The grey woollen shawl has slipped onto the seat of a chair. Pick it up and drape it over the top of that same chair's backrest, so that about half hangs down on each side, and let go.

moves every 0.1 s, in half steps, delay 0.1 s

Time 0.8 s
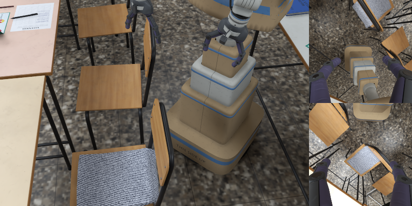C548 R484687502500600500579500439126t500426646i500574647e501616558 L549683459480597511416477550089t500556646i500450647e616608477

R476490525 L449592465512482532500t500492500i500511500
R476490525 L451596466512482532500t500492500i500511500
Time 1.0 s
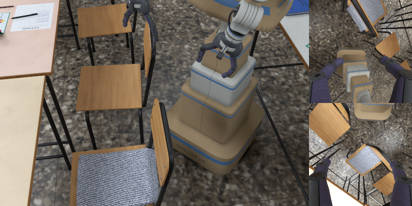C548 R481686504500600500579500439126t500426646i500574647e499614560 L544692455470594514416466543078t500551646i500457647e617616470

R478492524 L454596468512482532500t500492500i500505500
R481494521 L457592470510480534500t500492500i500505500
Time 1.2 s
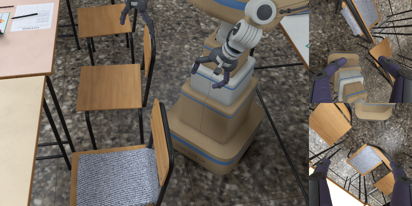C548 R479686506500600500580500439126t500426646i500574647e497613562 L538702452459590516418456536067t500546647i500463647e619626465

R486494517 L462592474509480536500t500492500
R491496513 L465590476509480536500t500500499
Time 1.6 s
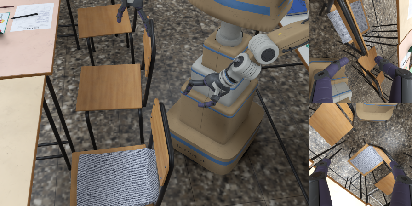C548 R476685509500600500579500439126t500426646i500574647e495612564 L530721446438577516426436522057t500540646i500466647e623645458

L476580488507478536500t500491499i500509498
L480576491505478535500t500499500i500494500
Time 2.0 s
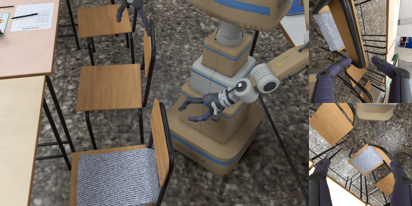C548 R476685509500600500579500439126t500426646i500574647e495612564 L524737443420560509441420508046t500533646i500471646e627666458

L495562504503476531500
L497554508501478527500
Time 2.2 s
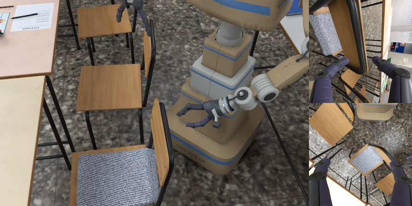C548 R476685509500600500579500439126t500426646i500574647e495612564 L524744443414550503450414502051t500534646i500467646e629675460

L497542508500482522500
L500532507500486517500
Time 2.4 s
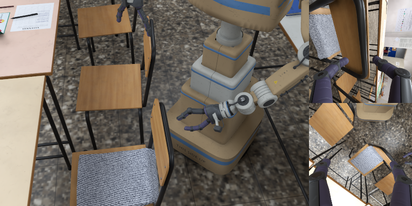C548 R476685509500600500579500439126t500426646i500574647e495612564 L523749443410543497457410498051t500534646i500466646e630684463

L500520507499490512500
L501508506
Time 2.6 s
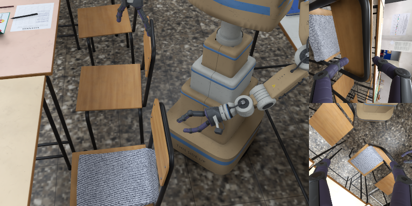C548 R476685509500600500579500439126t500426646i500574647e495612564 L523753443408538493462407496052t500534646i500466646e629690466

hold
hold
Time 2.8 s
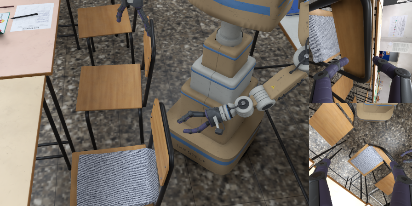C548 R476685509500600500579500439126t500426646i500574647e495612564 L523753443407537492463407496052t500534646i500466646e630692467

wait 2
R501498506
R502498508 L501494506
R500498510 L501492506
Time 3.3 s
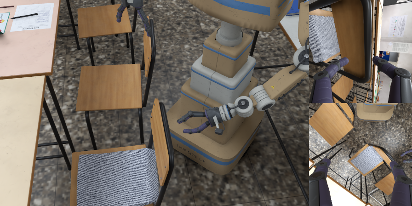C548 R476685509500600500579500439126t500426646i500574647e495612564 L523753443407537491463407496052t500534646i500466646e629692467

hold
R501498506
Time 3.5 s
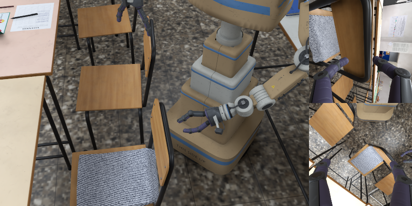C548 R476685509500600500579500439126t500426646i500574647e494612564 L523753444407537491463407496052t500534646i500466646e630691467

hold
hold
R502500504 L499500504
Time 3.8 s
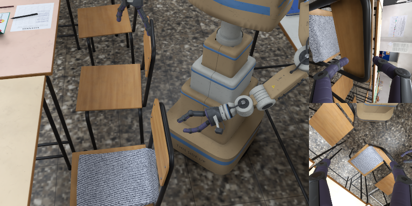C548 R476685509500600500579500439126t500426646i500574647e494612565 L523753444407537491463407496052t500534646i500466646e630691467

R501508506e500516493 L499506504e492510502
R501516506e498526492 L501514503e494520501
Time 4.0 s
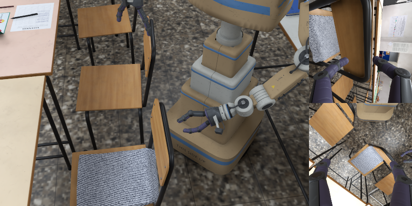C548 R476685509500600500579500439126t500426646i500574647e494612565 L523753444407537492463407496052t500534646i500466646e630692467

R499524504e498534492 L501522503e497530501
R501530503e501540491 L501528503e499536502
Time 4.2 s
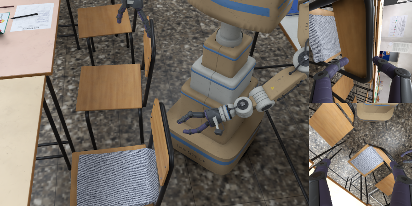C548 R476687509500600500579500439126t500426646i500574647e494614564 L523755444407537492463407496052t500534646i500466646e630693467

R502536504e498548492 L501534503e497544501
R502544504e496552492 L502542501e497548501
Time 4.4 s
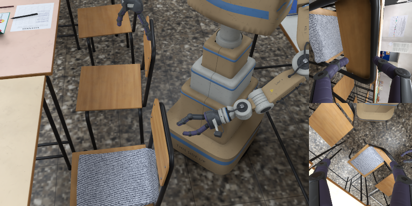C548 R476691509500600500579500439126t500426646i500574647e493617564 L523759444407537492463407496052t500534646i500466646e630697467

R501550506e493554493 L501546503e495552504
R501554506e490556493 L501552503e492556504
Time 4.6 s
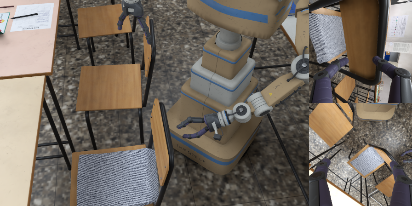C548 R476696509500600500579500439126t500426646i500574647e492622564 L523764444407537492463407496052t500534646i500466646e630701467

R499550504e493552493 L501546503e493552503
R501546506e496552492 L501544503e496550499
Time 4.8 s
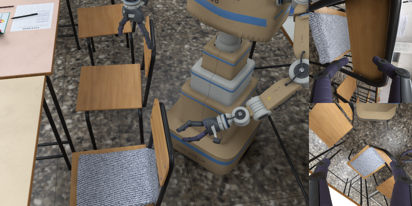C548 R476701509500600500579500439126t500426646i500574647e491627564 L523770444407537492463407496052t500534646i500466646e630707468

R501540506e498550492 L501538503e499548497
R502540504e498550492 L502540501e499548497
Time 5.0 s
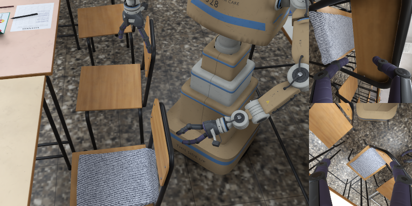C548 R476706509500600500579500439126t500426646i500574647e490632564 L523774444407537492463407496052t500534646i500466646e630712468

R502542504e497548493 L502540501e497546498
R501546506e496552492 L501544503e496548499
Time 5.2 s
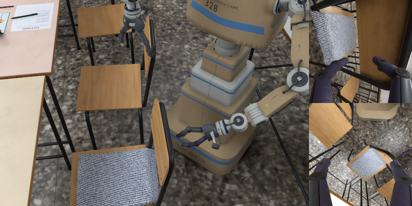C548 R476710509500600500579500439126t500426646i500574647e490637563 L523779444407537491463407496052t500534646i500466646e630717467

R499546504e495552494 L501542503502500501500e496550499
R499544504e496550492 L501540503e498548499
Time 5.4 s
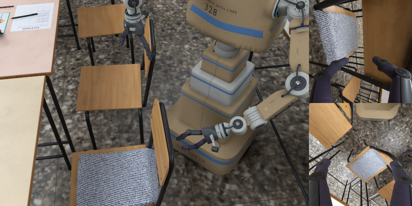C548 R476715509500600500579500439126t500426646i500574647e489642563 L523784444407537492463407496052t500534646i500466646e631722467

R502540504e497548493 L501538503e499546497
R502542504e496550492 L499540502e498548496
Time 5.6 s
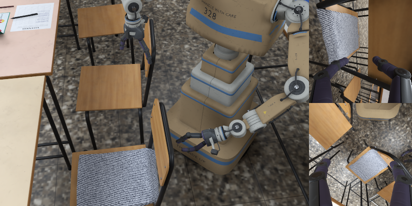C548 R476720509500600500579500439126t500426646i500574647e488647563 L523788444407537492464407495052t500534646i500466646e631727467

R502548504e494554491 L501546503e497552498
R501546506e494552491 L501544503e499550497
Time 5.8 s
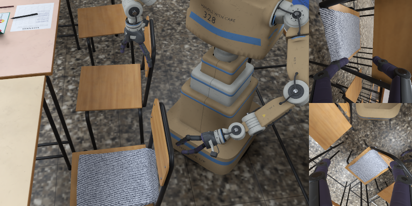C548 R476725509500600500579500439126t500426646i500574647e487651563 L523793444407537492464407495052t500534646i500466646e631731466

R501544506e495550494 L501542503e499550497
R499546504e493552493 L501544503e499552497
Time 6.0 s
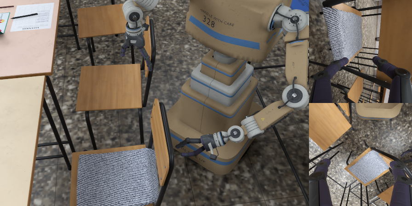C548 R476730509500600500579500439126t500426646i500574647e486656563 L523798444407536492464407495052t500534646i500466646e631736466

R501546503e493550493 L502544501e497550498
R502544504e495546494 L502542501e497548498
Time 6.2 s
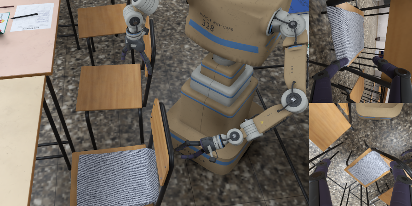C548 R476735509500600500579500439126t500426646i500574647e485661563 L523803444407537492464407495052t500534646i500466646e632742465

R502540504e496544495 L501540503e498546496
R501542503e495546494 L499540502e498548496
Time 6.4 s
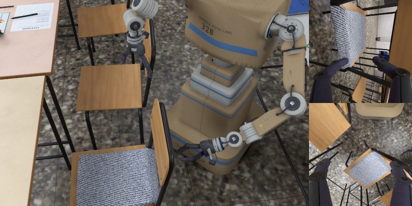C548 R476739509500600500579500439126t500426646i500574647e484666563 L523808444407536492464407495052t500534646i500466646e632746465

R501540503501500498500e496546492 L499538502e501548496
R499544504e495548494 L501542503501500498500e501550496
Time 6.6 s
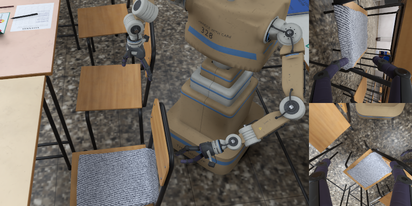C548 R476744509500600500579500439126t500426646i500574647e483670563 L523812444407536492464407495052t500534646i500466646e632751464

R502542504e493546495 L502540501e501548496
R502542504e491546496 L502540501e498546496
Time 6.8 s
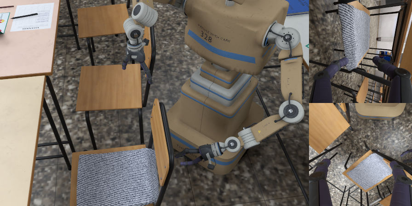C548 R476748509501600501579500439126t500426646i500574647e482675563 L523817444408537492463407495052t500534646i500466646e633756464

R501542503e491544496 L502540501e498546496
R499540504e492542497 L499538502e498546496
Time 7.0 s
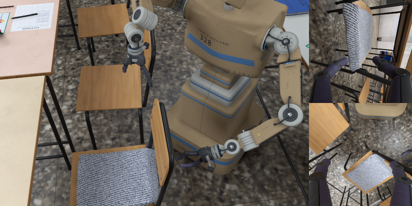C548 R476753509501600501579500439126t500426646i500574647e481679563 L523821444408537492463407495052t500534646i500466646e633761463

R501542503e492544494 L499540502e498548496
R502540504e492546494 L501540503e499548497
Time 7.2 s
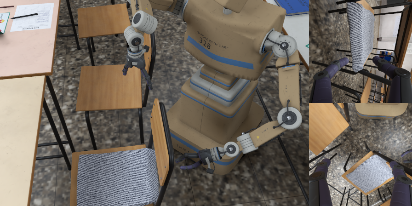C548 R476757510501600501579500439126t500426646i500574647e480683563 L523825444408537492463407495052t500534646i500466646e633765463

R501538503e491544496 L501536503e501546496
R501538503e491542496 L501536503e501546496
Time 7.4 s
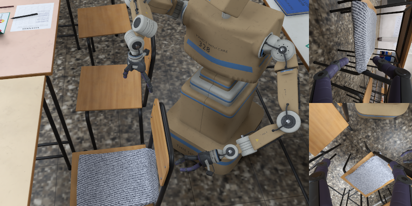C548 R476762509501600501579500439126t500426646i500574647e479687563 L523830444408537492463407495052t500534646i500466646e634770462

R501538503e493542495 L500536500e501546496
R502536504e492542497 L500536500e501548496
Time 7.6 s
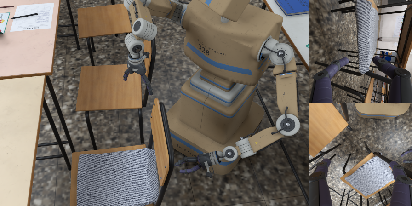C548 R476766509501600501579500439126t500426646i500574647e478691563 L523834444408537492463407495052t500534646i500466646e634775462

R502534504499500502500e492542497 L500532500497500501500e502546494
R501528503e495538497 L499526502e504542491
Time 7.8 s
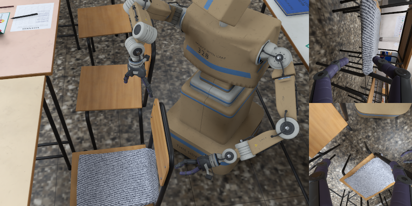C548 R476770510500600501579500439126t500426646i500574647e477695563 L523838444408537492463407495052t500534646i500466646e635780461

R501520503e498530496 L500518500e503534495
R501512503e499518494 L500510500e501524498
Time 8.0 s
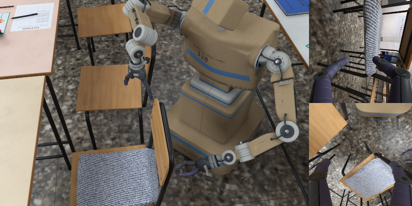C548 R476773509500600500579500439126t500426646i500574647e476699564 L523841444408537491463407496052t500534646i500466646e635784460

R502504504
L501500503
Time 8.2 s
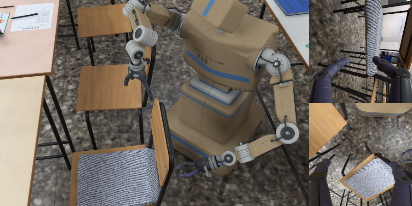C548 R476774510500600500579500439126t500426646i500574647e476701564 L523842444408537492463407496052t500534646i500466646e636786460

hold
hold
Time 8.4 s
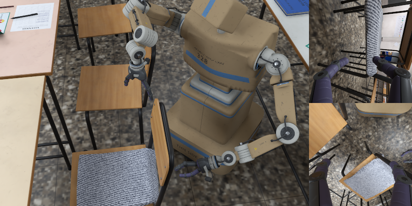C548 R476774510500600500579500439126t500426646i500574647e476701564 L523842444407537492463407496052t500534646i500466646e636787460

hold
L497498501
L484500499499496502500
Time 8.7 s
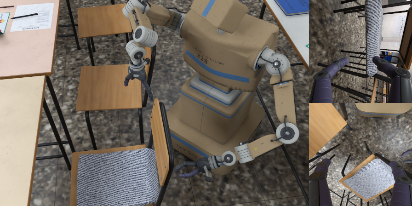C548 R476774510500600500579500439126t500426646i500574647e476701564 L523842444408537492463407496052t500534646i500466646e636787460

L465502498497492501500
L447504495496488499500
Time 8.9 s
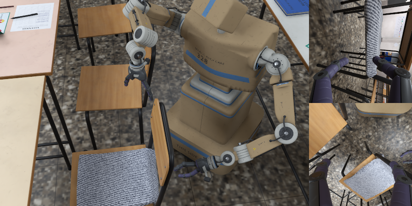C548 R476774510500600500579500439126t500426646i500574647e476701564 L521842444407536490464407496052t500534646i500466646e635787460

L434504493496486499500
L430506493496486499500
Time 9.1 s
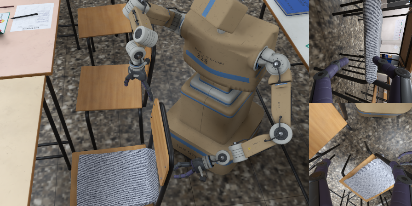C548 R476774510500600500579500439126t500426646i500574647e476701564 L515843443408536485464407495052t500534646i500466646e630789461

R501498503 L431506494496488499500
L430504493496490499500
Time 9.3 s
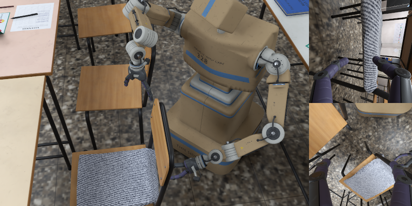C548 R476774510500600500579500439126t500426646i500574647e476701564 L508844442409536481464407495052t500534646i500466646e623791463

L430502493497492501500
L437498493
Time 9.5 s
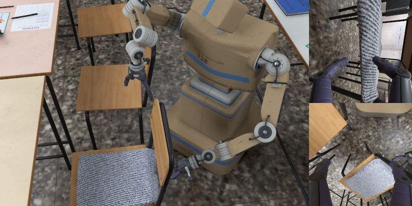C548 R476774510500600500579500439126t500426646i500574647e476701564 L500844441409536478464407495052t500534646i500466646e615792466

L450496495t500494500i500505500
L463496497t500488500i500512500
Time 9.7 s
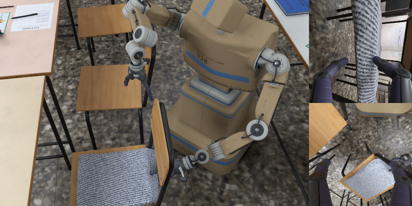C548 R476774510500600500579500439126t500426646i500574647e476701564 L494844440409536477465407495051t500534646i500466646e607792469

L474496499t500488500
L487498501t500495500i500511500
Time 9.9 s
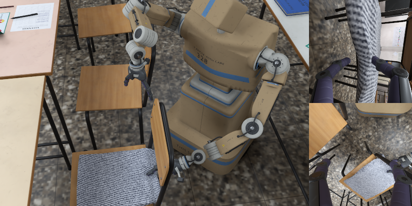C548 R476774510500600500579500439126t500426646i500574647e476701564 L490844439409535477465406495039t500529646i500473646e602792471

L499500502t500503500i500511501
L505498503t500496499i500503499
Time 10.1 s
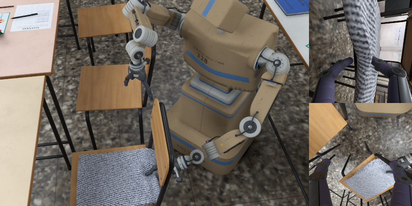C548 R476774510500600500579500439126t500426646i500574647e476701564 L489844439409535476465406495034t500528646i500477647e600791472

L505492503t500490498i500507497
L506490502i500507497
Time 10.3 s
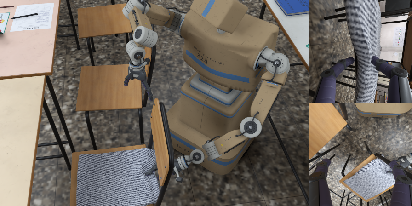C548 R476774510500600500579500439126t500426646i500574647e476701564 L490844439410536477465407495033t500529646i500479647e600791471

L506492502t500490498i500507498
L508490503t500491498i500509497
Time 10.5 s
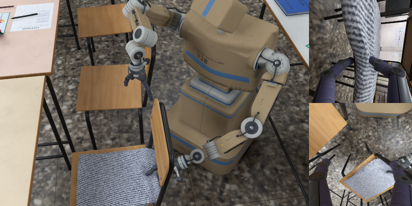C548 R476774510500600500579500439126t500426646i500574647e476701564 L490843439410536477464407495030t500525646i500479647e601791471

L509490501t500490497i500512496
L509488501t500490497i500514495
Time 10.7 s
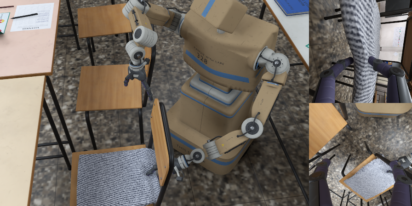C548 R476774510500600500579500439126t500426646i500574647e476701564 L490842440410536477464407495026t500522646i500480646e602791470

L508492503t500491498i500509497
L508494503t500492498i500507498
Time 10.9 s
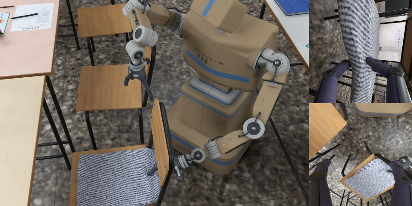C548 R476774510500600500579500439126t500426646i500574647e476701564 L491841439410536476465407495012t500518644i500489643e603791469

L506494502t500492498i500507498
Lt500491497i500508498
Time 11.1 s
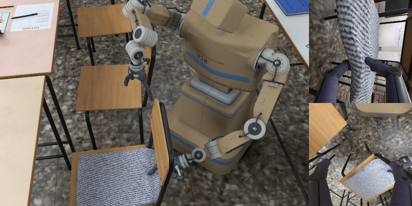C548 R476774510500600500579500439126t500426646i500574647e476701564 L491841440410536477465407495008t500516644i500492642e604791469

L504496501t500490496i500509497
L503496502t500489496i500510497
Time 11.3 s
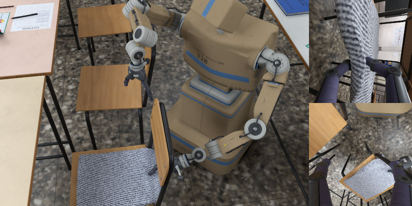C548 R476774510500600500579500439126t500426646i500574647e476701564 L491841440410536477464407495006t500515645i500493642e604790468

Lt500487496i500511496
Lt500486495i500512495
